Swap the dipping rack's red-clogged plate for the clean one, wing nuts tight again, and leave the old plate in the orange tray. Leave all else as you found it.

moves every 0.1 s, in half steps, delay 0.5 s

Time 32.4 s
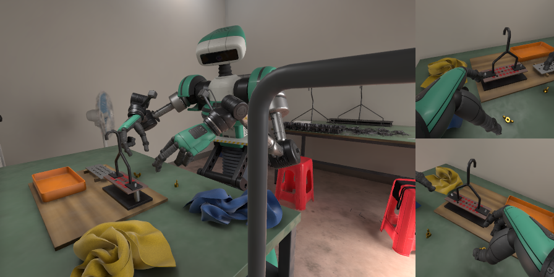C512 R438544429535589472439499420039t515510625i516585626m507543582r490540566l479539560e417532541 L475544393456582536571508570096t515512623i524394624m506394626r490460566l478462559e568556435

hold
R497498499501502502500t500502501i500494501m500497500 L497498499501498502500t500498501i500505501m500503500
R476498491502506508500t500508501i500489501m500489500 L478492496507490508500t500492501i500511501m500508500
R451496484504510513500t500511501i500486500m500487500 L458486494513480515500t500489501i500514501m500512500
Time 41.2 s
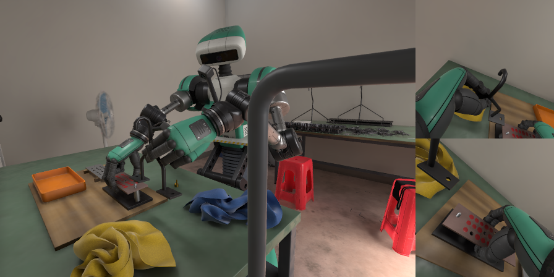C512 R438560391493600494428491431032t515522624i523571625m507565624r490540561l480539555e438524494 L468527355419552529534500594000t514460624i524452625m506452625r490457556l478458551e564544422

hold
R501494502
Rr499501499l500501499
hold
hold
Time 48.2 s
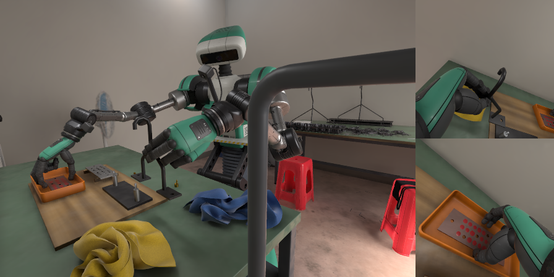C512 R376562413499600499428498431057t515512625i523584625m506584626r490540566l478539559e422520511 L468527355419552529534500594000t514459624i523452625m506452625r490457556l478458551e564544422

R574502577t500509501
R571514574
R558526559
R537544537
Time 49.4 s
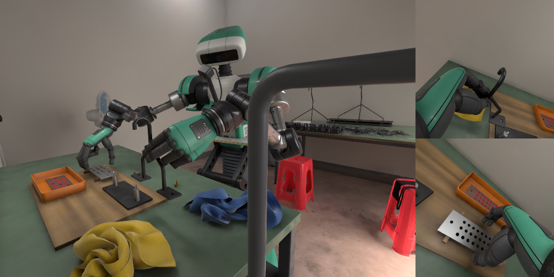C512 R399558436499600499428498431069t515505624i524588625m506589625r490540566l478539559e414526538 L468527355419552529534500594000t514459624i523452625m506452625r490457556l478458551e564544422

R500518500t500500501i500499500m500499500
R501510502r500500501l500500501
Rt500499500m500499500
hold
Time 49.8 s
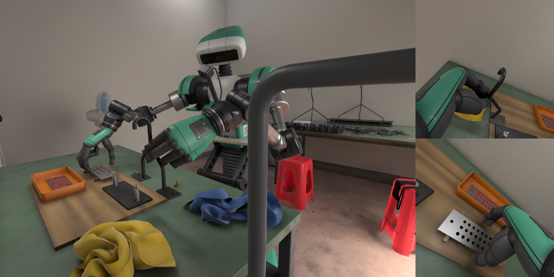C512 R399559436498600499429498430068t515505624i524588625m506589625r490540566l478539559e414526538 L468527355419552529534500594000t514459624i523452625m506452625r490457556l478458551e564544422

Rt500501500i500497500m500497500
Rt500505500i500495500m500495500
Ri500495500m500495500
Rt500504500i500495500m500495500
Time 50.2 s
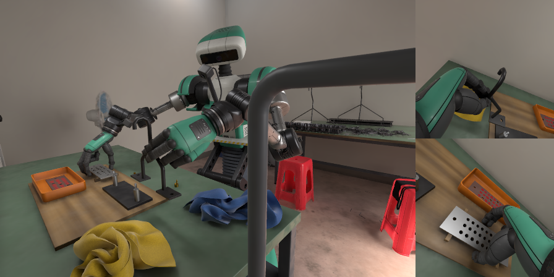C512 R399563436498600499429498430064t515508625i523586625m506587625r490540566l479539560e415528539 L468527355419552529534500594000t514459624i523452625m506452625r490457556l478458551e564544422

Rt500504500i500495500m500495500
Rt500499500i501500500m500499500
Rt500504500i500499500m500499500r500500499l501500499
Rt500509499i500497500m500497499r500500497l501500497
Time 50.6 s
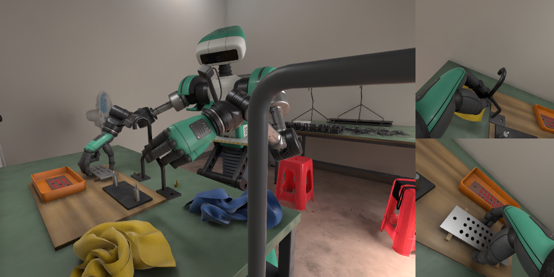C512 R399563436498600499429498430058t515510625i523583625m506583625r490540566l478539560e415528539 L468527355419552529534500594000t514459624i523452625m506452625r490457556l478458551e564544422

Rt500511499i499495500m500496499
Rt501511499i499494500m500495499r500500497l501500497
Ri499493499m500494499r500500497l501500497
Rr500500497
Ri500494499r500500497l500500498
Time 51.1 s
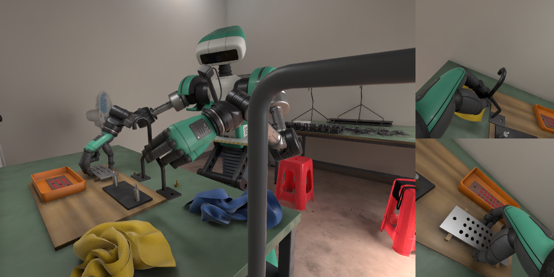C512 R399563436498600499429498430053t515512625i524580625m506580625r490540565l479539559e415528539 L468527355419552529534500594000t514459624i523452625m506452625r490457556l478458551e564544422

R500498500r500500497l500500498
R500490500
R500478500r499501498l500501498
R500460500
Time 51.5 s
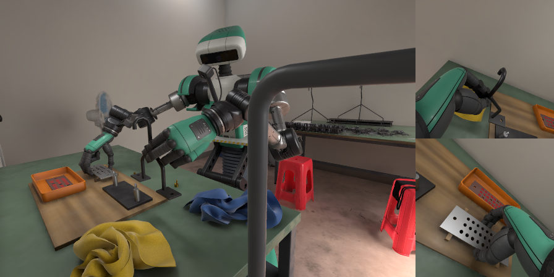C512 R399563436498600499429498430052t515513624i523580625m506580625r491540562l480539555e415528539 L468527355419552529534500594000t514459624i523452625m506452625r490457556l478458551e564544422

R502444499
R506430494t500511499r500501499l500501499e493474483
R516428485e495472472
R536446461e505482448
R556470438500502500500r500501499l500501499e515494428
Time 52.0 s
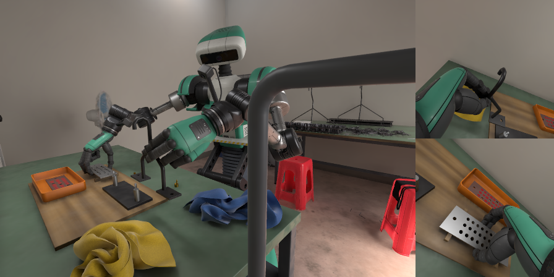C512 R399561436498600499429498430052t515513624i524579625m506579625r490540558l479540552e414527538 L468527355419552529534500594000t514459624i523452625m506452625r490457556l478458551e564544422

R569490424e524498417
R571496419
R572498421t501511499r500501499
R572498423
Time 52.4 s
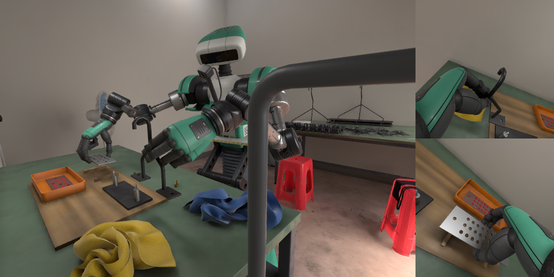C512 R400549434498600499429498430052t515513624i524579625m506579625r490541557l478541551e413523535 L468527355419552529534500594000t514459624i523452625m506452625r490457556l478458551e564544422

R572498423
R572500421
R568500422
R564502430e556478437
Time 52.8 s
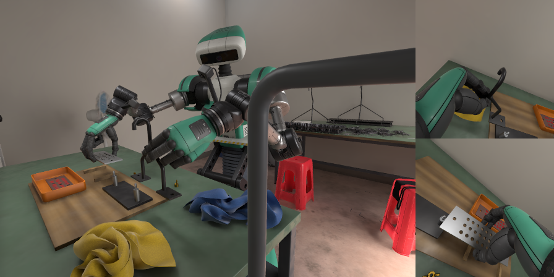C512 R414546418499600499428498431052t515513624i524579625m506579625r490542556l478542551e420522515 L468527355419552529534500594000t514459624i523452625m506452625r490457556l478458551e564544422

R549510449
R528516470
R511514488
hold
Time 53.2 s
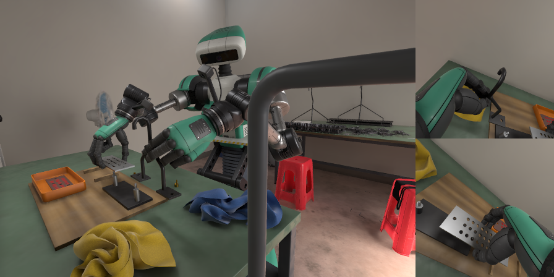C512 R427546403499600499428499431052t515513624i524579625m506579625r490543556l478542550e428520502 L468527355419552529534500594000t514459624i523452625m506452625r490457556l478458551e564544422

R501498502498500501500
hold
R501498502
R498502501502500499500
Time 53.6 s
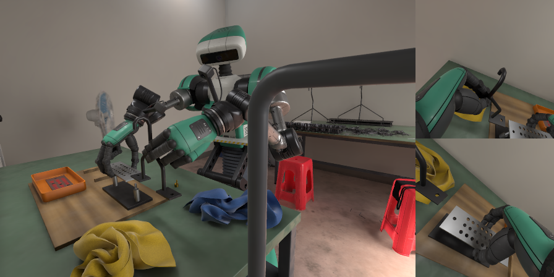C512 R438549392499600499428499431052t515513624i524579625m506579625r490543556l478542550e439518492 L469527355419552529534500594000t514459624i523452625m506452625r490457556l478458551e564544422

R498508501
R498510501502498499500
R501510502
R501504502
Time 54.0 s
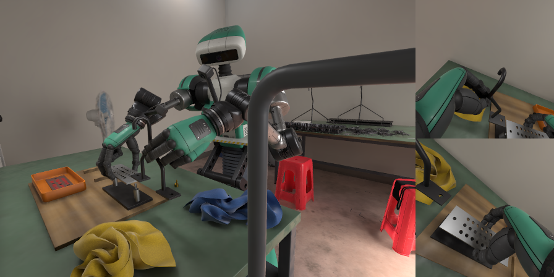C512 R438550391499600499428498431052t515513624i524579625m506579625r490543556l478542550e438518492 L468527355419552529534500594000t514459624i523452625m506452625r490457556l478458551e564544422

hold
R501498502
hold
hold
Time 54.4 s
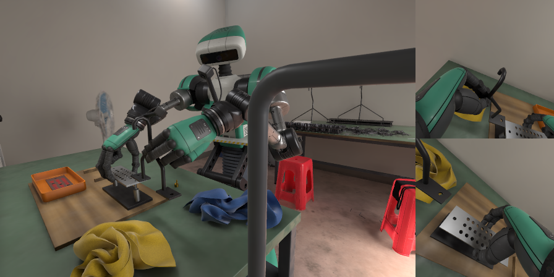C512 R438552391499600500428499430052t515513624i524579625m506579625r490543556l478542550e439518492 L468527355419552529534500594000t514459624i523452625m506452625r490457556l478458551e564544422

R501504502
R501510502
R503514501500502500500
R502512499
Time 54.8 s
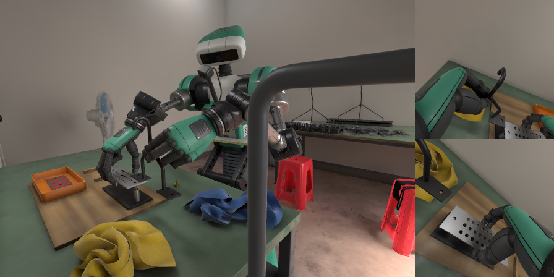C512 R438553391499600500428499430052t515513624i524579625m506579625r490543556l478542550e439519492 L468527355419552529534500594000t514459624i523452625m506452625r490457556l478458551e564544422

R502506499
R501500502
hold
hold
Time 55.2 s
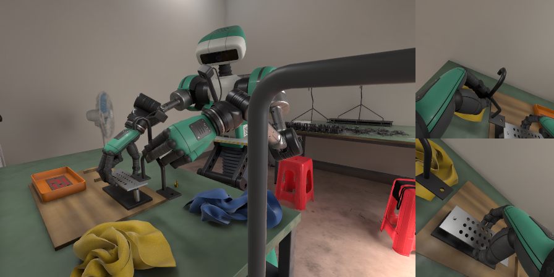C512 R438554392499600500428499430052t515513624i524579625m506579625r490543556l478542550e439520492 L468527355419552529534500594000t514459624i523452625m506452625r490457556l478458551e564544422

hold
hold
R502496499
hold
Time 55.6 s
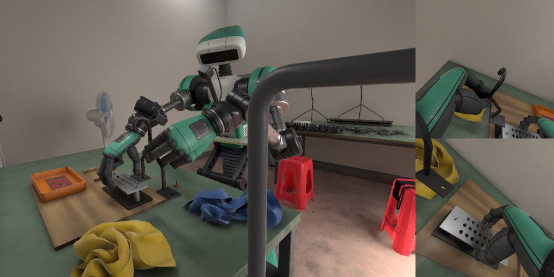C512 R438556391499600500428499431052t515513624i524579625m506579625r490543556l478542550e439520492 L468527355419552529534500594000t514459624i523452625m506452625r490457556l478458551e564544422

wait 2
Rt500506500i500497500m500498500
Rt501500500i500500501m500499500
Rt500499500i500501500m500501500
R501498502t500499500i500502500m500502500
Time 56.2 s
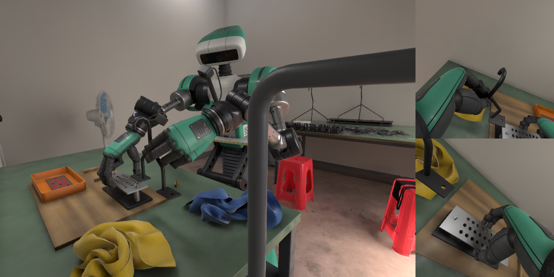C512 R438556391499600500428499431052t515513624i524579625m506579625r490543556l478542550e439520492 L468527355419552529534500594000t514459624i523452625m506452625r490457556l478458551e564544422

Rt500498500m500502500
Rt500497500i500503500m500503500
Rt500495500i500506500m500506500r500500503l500499503
Ri500505500m500505500r500499503
Rr500498507l501498506
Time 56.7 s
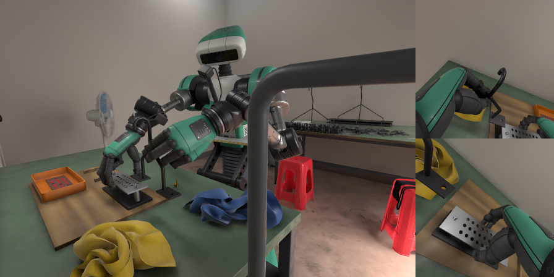C512 R438556391499600500428499431056t515511625i524582626m506582625r490543556l478542550e439520492 L468527355419552529534500594000t514459624i523452625m506452625r490457556l478458551e564544422

Rr500499504l500499503
R500486500t500495500i500506500m500506500r500500504l501498503
R500464500t500489500i500511500m500511500r500500502l501499503
R502446512t500489500i500511500m500511500
R502442535r500500502l500500502
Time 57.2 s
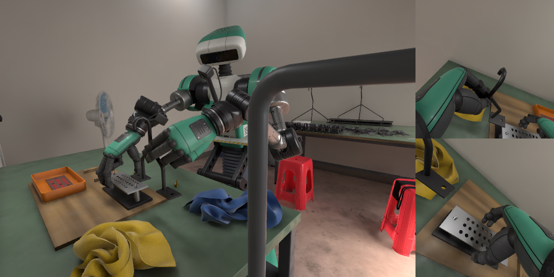C512 R438556391499600500428499431066t515506625i524587626m506587625r490542559l478541553e439520492 L468527355419552529534500594000t514459624i523452625m506452625r490457556l478458551e564544422

R501454563 L490498514
R500474586r500500502l500500501e444514557 L471500536
R497488599r500499501e442520568 L451502559500498500500
R497492606501500497500e449522572 L439504573
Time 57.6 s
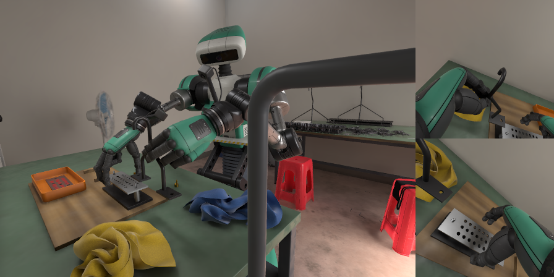C512 R438551391499600500428499431082t515498625i524595626m506595626r490541564l479539558e439519492 L468527355419552529534500594000t514459624i523452625m506452625r490457556l478458551e564544422

R499496599498498494500e457524576 L434506583500498500500
R499506584494494487500 L433504586500498500500
R497518564488490481500 L432506584500498500500
R497524543484488476500 L431504582500498500500
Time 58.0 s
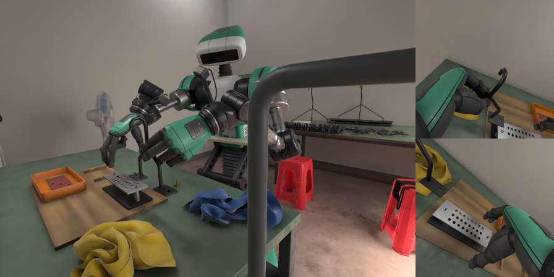C512 R438543408498600499428498431091t515494625i524599626m506599625r490541566l479539559e428521502 L463527362419552529534500594000t514459624i523452625m506452625r490457556l478458551e562546424

R496526526481486472500 L440506571
R495526516481486472500 L455506556500498500500
R495526512479488473500 L473512536
R498526507479488473500 L487516519
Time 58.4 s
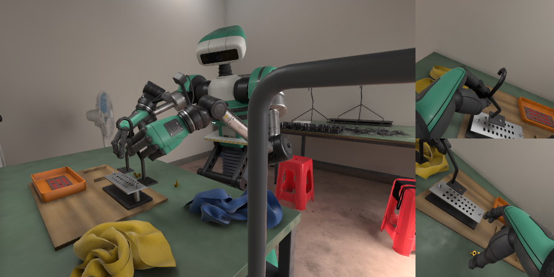C512 R438544425506600493431499428091t515494625i524599626m506599625r490540566l479539560e420527519 L449529379419552527532500595000t514459624i523452625m506452625r490457556l478458551e556550430

R497526505479486473500 L495514506
R497526503480486475500
R495520504483490480500
R499510503
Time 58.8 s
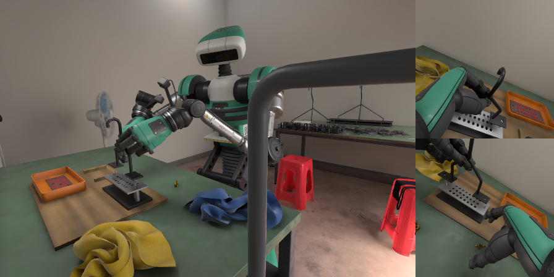C512 R438549428523596483437501422091t515494625i524599626m506599625r490540566l479539560e418532531 L439530390419552526531500595000t514459624i523452625m506452625r490457556l478458551e551553434

L503498501
R502500499
hold
hold
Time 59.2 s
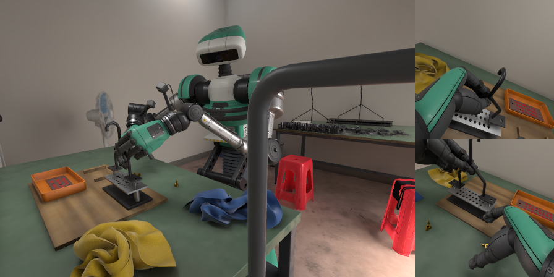C512 R438554429542587473445500416091t515494625i524599626m506599625r490540566l479539560e419536543 L438533391418551526531500595000t514459624i523452625m506452625r490457556l478458551e550554435

hold
Ri499501500m499494499
Rt500498499i496503499m498472493
Rt500495499i493505499m499451472
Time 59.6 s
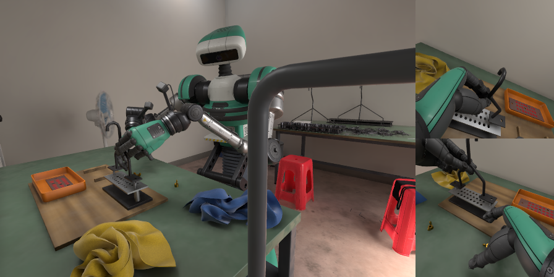C512 R438554429544585472446500416091t515494625i524599626m506599625r490540566l479539560e419537545 L438533392418551526531500595000t514459624i523452625m506452625r490457556l478458551e550554436

Rt500494498i493505498m501455457
Ri495503499m502475460
Rm501492480
Rt500499500m500498493
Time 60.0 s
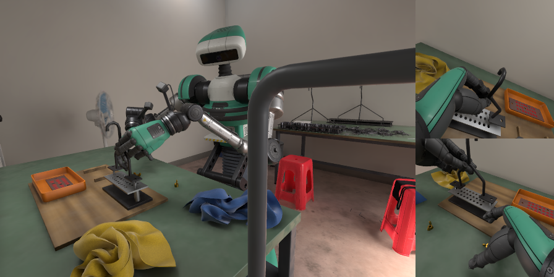C512 R438554429544585472446500416089t515494625i523600626m506595625r490540566l479539560e419537545 L438533392418552526531500595000t514459624i523452625m506452625r490457556l478458551e550554436

Rm500500496 Lm499505497
Lt503489495
Rm500500498
L500500500t503488496m500505498
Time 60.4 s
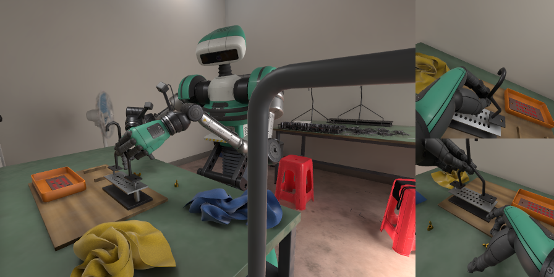C512 R438554429544585472446500416072t515488623i516606624m506545580r490540566l479539560e419537545 L438533392418552526531500595000t514459624i523452625m506452625r490457556l478458551e550554436

L500502500t502488496
L500504500
L500506500
L500506500
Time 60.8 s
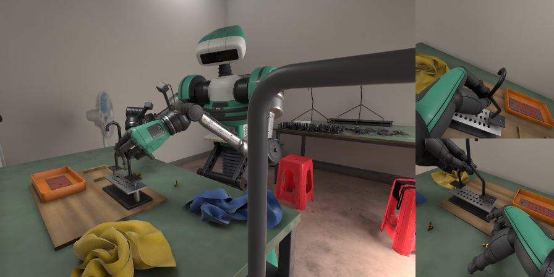C512 R438554429544585472446500416072t515487623i515606624m506544575r490540566l479539560e419537545 L438533392418552526531500595000t514459623i523452625m505452624r490457556l478458551e550554436

L500504500
L500504500
L500504500
L500506500
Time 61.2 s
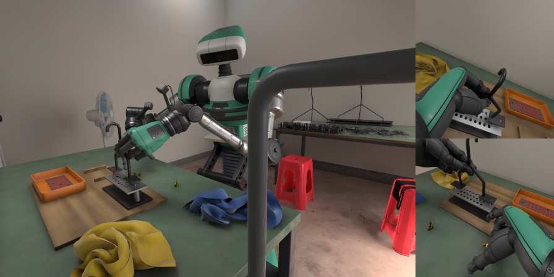C512 R438554429544585472446500416072t515488623i515606624m506544575r490540566l479539560e419537545 L438533391418552526531500595000t514459624i523452625m505452625r490457556l478458551e550554436

L500506500
hold
hold
hold
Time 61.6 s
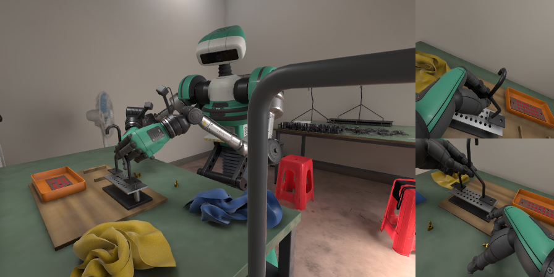C512 R438554429544585472446500416072t515488623i515606624m506544575r490540566l479539560e419537545 L438535391419552526531500595000t514459624i523452625m505452625r490457556l478458551e551554436

L501506502
L501516502t502491497i499505498m500504498
L501516502t501497499i500502499m500501499
L500506500t500501500i500499500m500499500
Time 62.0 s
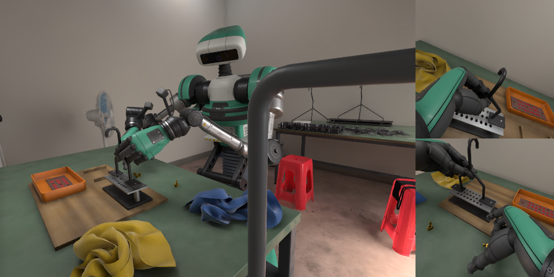C512 R438554429544585472446500416072t515488623i515606624m506544575r490540566l479539560e419537545 L438536391418551526531500595000t514459624i523452625m505452625r490457556l478458551e551555436

Lm500499500
L504498499t500502500i499498500m500498500
L517488495t500503500i500498500m500497500
L531480490t500506500i500493500m500492500r500501501l500501501
